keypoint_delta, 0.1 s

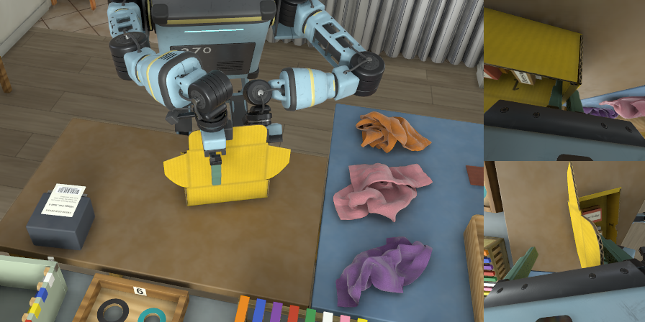R -48 843 860, 1 100 4, -17 -4 98, 110. L 80 989 980, 9 81 -58, 99 0 16, 9. Camera 1033, 2 70 72, 100 -2 0

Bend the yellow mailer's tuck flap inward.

R495507524504486475504514474 L500503500495500500504500502
